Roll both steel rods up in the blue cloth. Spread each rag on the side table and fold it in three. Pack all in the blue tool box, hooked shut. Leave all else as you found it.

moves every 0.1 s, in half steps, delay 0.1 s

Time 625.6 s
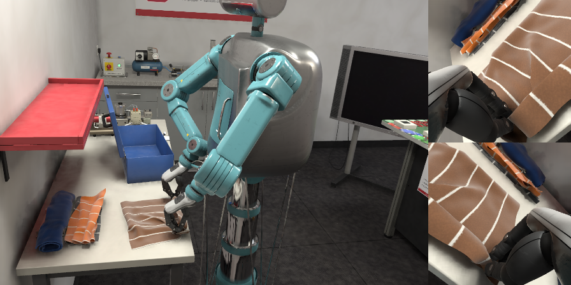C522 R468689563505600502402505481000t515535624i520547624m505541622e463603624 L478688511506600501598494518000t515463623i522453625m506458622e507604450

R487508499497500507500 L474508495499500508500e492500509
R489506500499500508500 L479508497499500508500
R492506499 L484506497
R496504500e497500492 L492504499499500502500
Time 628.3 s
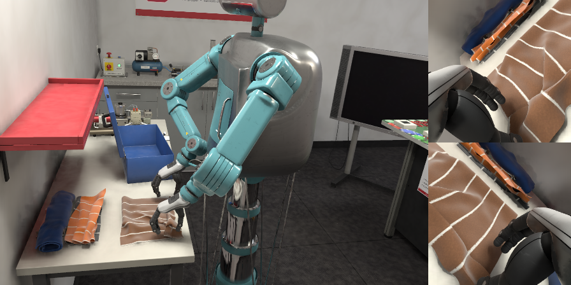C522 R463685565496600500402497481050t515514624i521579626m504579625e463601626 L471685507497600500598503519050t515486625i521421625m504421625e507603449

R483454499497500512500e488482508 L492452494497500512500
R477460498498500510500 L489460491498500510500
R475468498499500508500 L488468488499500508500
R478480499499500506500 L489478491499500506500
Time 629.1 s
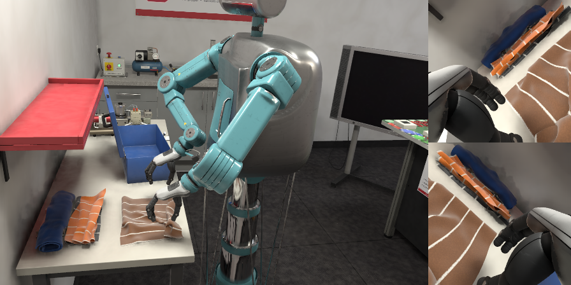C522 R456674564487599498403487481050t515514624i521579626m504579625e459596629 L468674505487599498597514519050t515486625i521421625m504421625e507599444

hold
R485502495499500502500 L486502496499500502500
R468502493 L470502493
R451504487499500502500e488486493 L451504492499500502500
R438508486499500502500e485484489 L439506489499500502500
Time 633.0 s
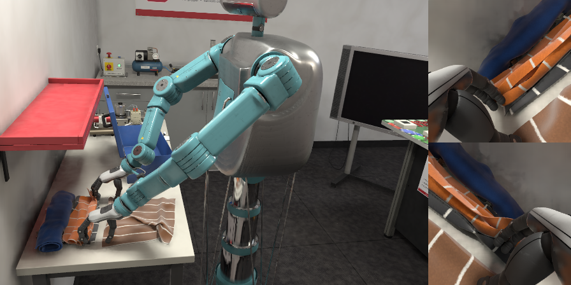C522 R407690555482598496403481482050t515514625i521579626m504579625e457597611 L416690493482598497596519519050t514486624i521421625m504421625e492600464

Li500499500
Rt500501499
Lt501500500
hold
R499498502 L500500500
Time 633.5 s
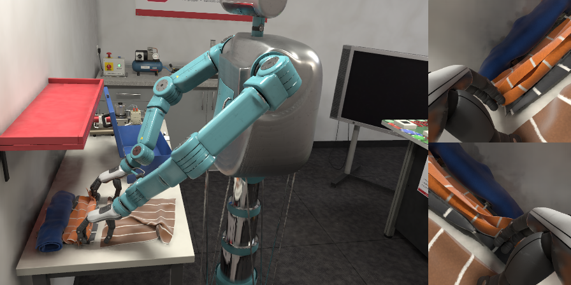C522 R406690555481598496404481482049t515515624i521579626m504579625e457597611 L416690493481598496596519519050t515485624i521421625m504421625e492600465

R499484502 L503486499500500500500i501500500
R500468500501500498500 L502468501t501500501
R503454499t500499501 L504454502501500498500
R513452501501500498500e481466524 L515454505502500496500t499500500
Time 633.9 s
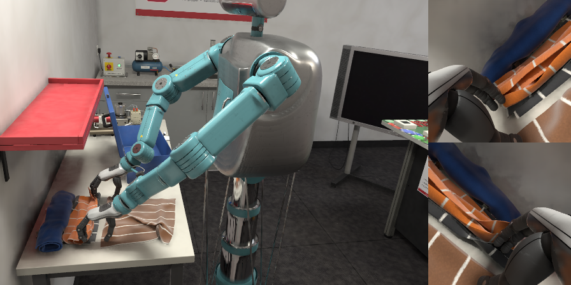C522 R406688555481598496404481482049t515515624i521579626m504579625e456595613 L416688493481598496596519519050t515486624i521421625m504421625e492599462

R533458506502500496500t500499500e483470528 L535458509500502496500t500500499i499500500e503472460
R552466510e490478533 L556466512500502496500e511478459
R572474514502500496500e499488537 L574472515502500496500e520486459
R585480516502500496500e505496533 L586480518502500496500e527496464
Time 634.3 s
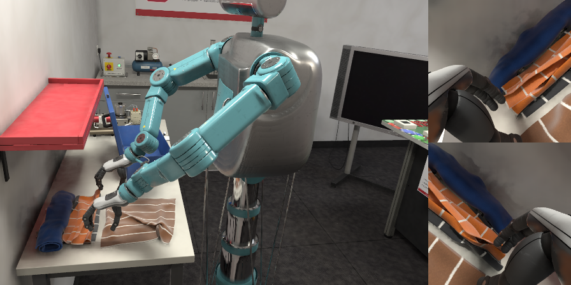C522 R413678556483599497403483481050t515514624i521579626m504579625e453589619 L423678495484599497597517518050t515485624i521421625m504421625e493593453

R586488514502500496500e508504527 L588488519e527502473
R582496512500500496500e509508519 L583496519500500496500
R579500513e511512516 L577500519
R577500514502500496500e511516514 L573502517500500496500
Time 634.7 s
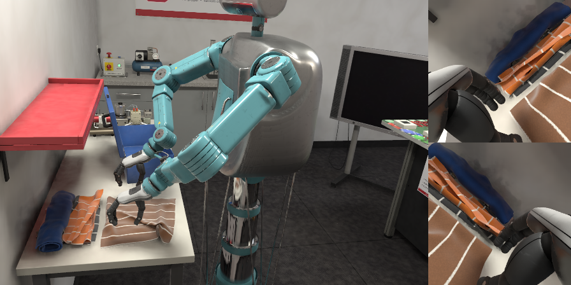C522 R430675559486599497403486481050t515514624i521579626m504579625e454589625 L441675498486599497597514518050t515486624i521421625m504421625e498593447

R577502514502500496500e513518510 L573502517502500496500
R572504514502500496500e514518508 L568502515502500496500
R562504512e513518506 L560502513
R551504509501500498500e512516503 L546504509499500497500
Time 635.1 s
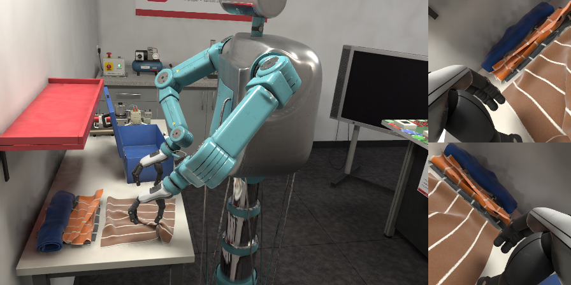C522 R447675562488599498403488481050t515514624i521579626m504579625e457593628 L456675502488599498598512518050t515486624i521421625m504421625e503596445

R535502505 L532504507
R521502503501500498500 L518502504501500498500
R510502502 L508502501
L502500501
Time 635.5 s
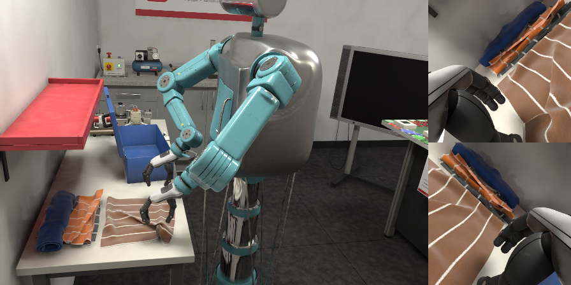C522 R455675564489599498402489481050t515514624i521579626m504579625e459596628 L464676504489599498598511518050t515486624i521421625m504421625e505597444

R500500500
hold
R503500499499500502500 L500502500499500502500
R508504501498500505500 L503504503498500505500
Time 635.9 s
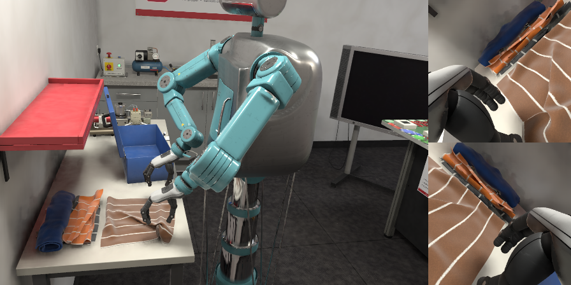C522 R455676564489599498402489481050t515514624i521579626m504579625e459596628 L464676504490599498598511518050t515486624i521421625m504421625e505598444

R519510502498500510500 L506510507498500510500
R525516502497500516500 L506516511497500516500
R528522501496500520500e534544493 L508522512497498523500
R523532502496500524500e547552497 L507530510495498526500
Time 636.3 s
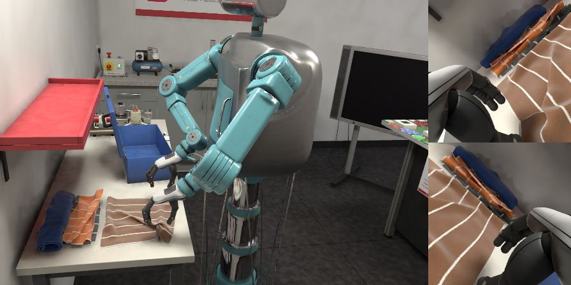C522 R458677564482598496403482481050t515514624i521579626m504579625e462600627 L465678505482598496597518518050t515486624i521421625m504421625e507601447

R519536502495500526500e554554497 L506536507496500524500
R513536501495500522500e550546496 L502538505495502522500
R509534500497500516500 L501534503496500518500
R504526500497500512500 L502524501497500512500
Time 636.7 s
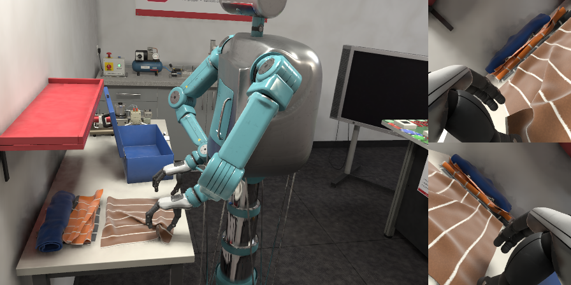C522 R462684564466594493408465482050t515514624i521579626m504579625e472610627 L465684506466594493592535518050t515486624i521421625m504421625e510608453

R502516501499500508500 L500516500499500506500
R500508500
hold
L500500500
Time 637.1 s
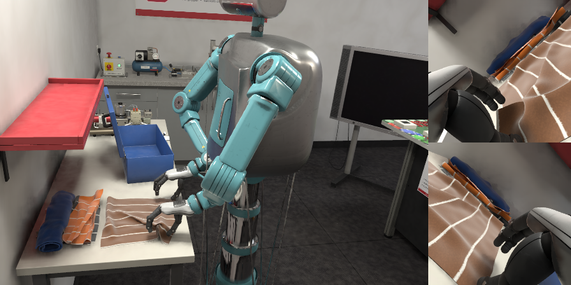C522 R462688564460591492410459483050t515514624i521579626m504579625e475613625 L465688507460591492590541517050t515486624i521421625m504421625e511611456

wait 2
R500502500 L500504500
R500504500
R500506500 L500504500
R502506501 L503504499
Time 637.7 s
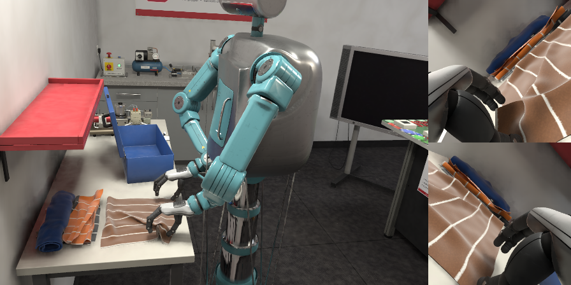C522 R462688564460591493410459483050t515514624i521579626m504579625e475613625 L465689507460591492590541517050t515486624i521421625m504421625e511611456

R503506503 L511504500
R507504505 L517504501
R509504508t500498501 L527504503t499502501
R512504512t499497501 L534504502t499503501
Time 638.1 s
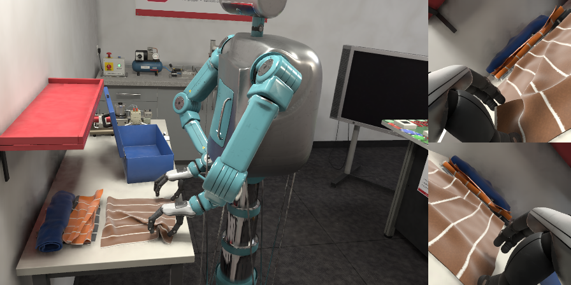C522 R463689564460591492410459483048t516516624i521579626m504579625e476614625 L467689507460591492590540517048t516483624i521421625m504421625e512612456

R514504513t499496501 L537504501t499504501
R515504511t499495501 L536504503t499506501
R513504510t499494501 L538504504t499507501
R512504512t499493500 L536504503
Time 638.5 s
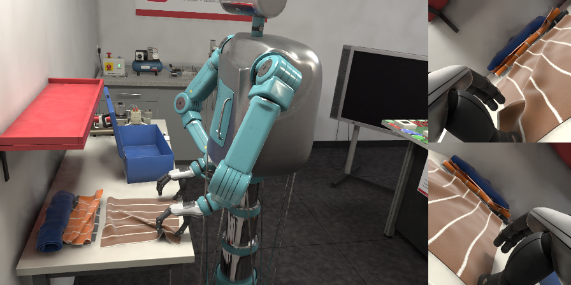C522 R465689566460591492410459483046t516518624i521579626m504579625e477614626 L474689507460591492590541518046t515482624i521421625m504421625e516613456

R510506511t498492500 L529506500t500508500
R508506508t498492500 L521506498t500509500
Rt498491500
Rt497491500 Lt498510500
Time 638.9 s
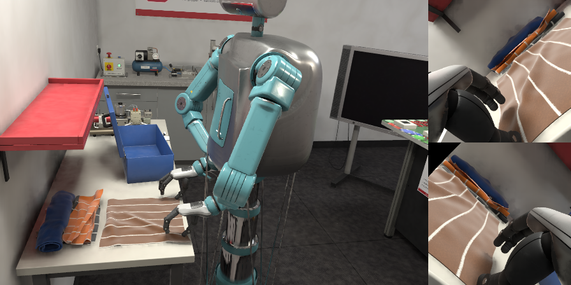C522 R467689568460591492410459483047t516517624i521579626m504579625e478614627 L479689508460591493590541518046t516482624i521421625m504421625e519614455

Rt497490500 Lt498510500
Rt497490500 Lt498511500
Rt497490500 Lt497511500
R502500505t497490500 L501498498
R502490505502498496500t497490500 L501488498499500497500t497511500
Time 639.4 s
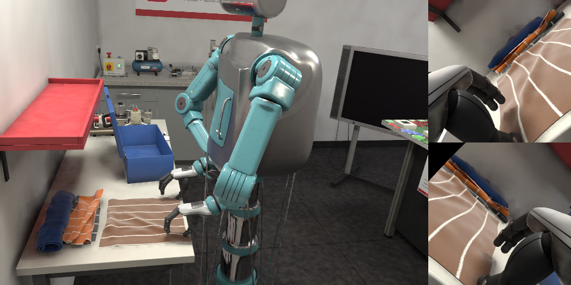C522 R467689568460591492410459483049t516515624i521579626m504579625e478614627 L479689508460591493590540518049t516485624i521421625m504421625e519614455

R499476506502498495500t497492500e501492527 L497476497498500495500
R497464503502500495500t499499500e499488532 L493464497501502494500t499501500
R493464501503500488500t501506500e487482525 L488462497500500489500t501494500
R486468498504500482500t502507500e474474519 L482468496504500482500t501492500
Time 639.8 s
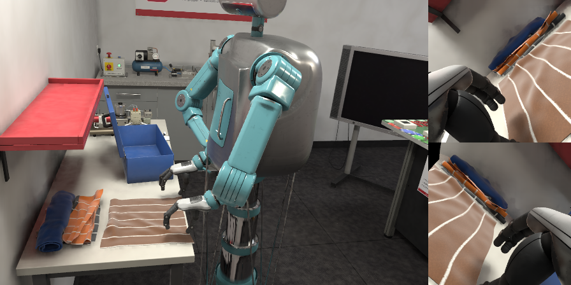C522 R467683569464593494408464482057t513507624i521579626m504579625e477613632 L479683507464593493592536517058t514494624i521421625m504421625e518612452

R478474495505500478500t502506500e471470516 L476474496503500477500
R470478489504500476500t501503500e469468510 L469478497504500476500t501496500
R468484488503500477500e471470507 L466484498503500477500
R470490489504500482500e475474502 L468490499504500480500
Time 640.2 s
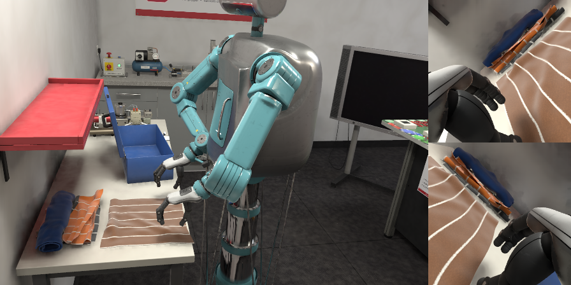C522 R462678567480598496404480481050t515514624i521579626m504579625e471607635 L474678507480598495596521518050t515486624i521421625m504421625e513606447

R475494491504500486500 L474492499504500486500
R482496492502500490500 L481496498504500491500
R489498495 L490500498
hold
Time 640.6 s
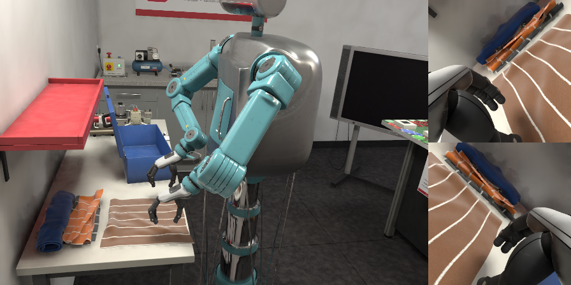C522 R458677565489599498402489481050t515514624i521579626m504579625e467602635 L469677506489599498598511518050t515486624i521421625m504421625e510602446

hold
R498500499i500499500m500499500 L497498501
R488500497t500506500i500494500m500494500 L486500496t500494500i500506500m500506500
R475500493499500502500t500512500i500488500m500488500 L473500492499500502500t500489500i500512500m500512500e487492501
R457502488498500504500t500512500i500488500m500488500 L457502488498500504500t500489500i500512500m500512500e482490501
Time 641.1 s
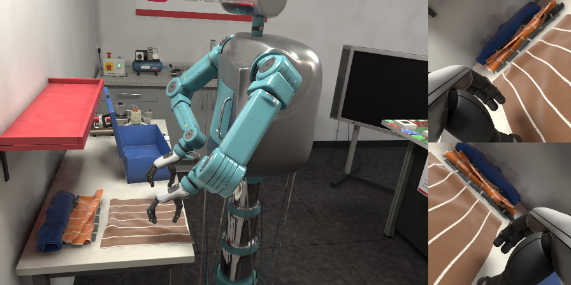C522 R457677565489599498402489481048t515515624i521578626m504577626e467602635 L468677506489599498598511518048t515485624i521422625m504422625e509602446

R446502485499500506500t500511500i500487500m500487500 L444502484498500505500t500489500i500512500m500512500e481490503
R437502483499500508500t500511500i500488500m500488500 L434504482499500508500t500490500i500512500m500512500e483490504
R433504484497500507500t500511500i500494500m500494500 L430504480499500508500t500490500i500506500m500505500e482490505
R431506483497500507500t500504500i500495500m500496500 L428506479499500508500t500496500i500506500m500505500e482492507
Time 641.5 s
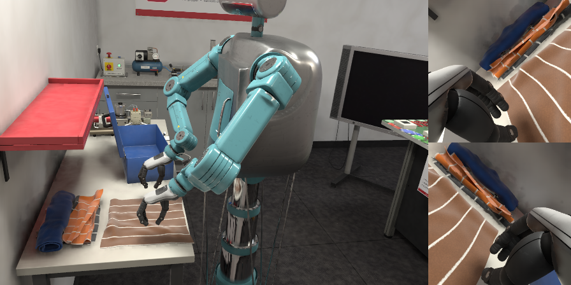C522 R446677562485599498403485481018t515529625i521562626m504562626e464601633 L457677503485599497597515518019t515471625i521437626m504437626e505600446

R430508485499500508500t500502500 L428508479499500508500t500496500e482494512
R430510485499500508500t500503499i500495499m500497499 L426510480499500508500t500498499i500503499m500502499e480496515
R430516485499500508500t500502500i500499500m500499500 L426516479499500508500t501491497i500507497m500504498e480500522
R436526487499500508500t500502500 L428526479499500508500t500498500i500501500m500501500e482508527
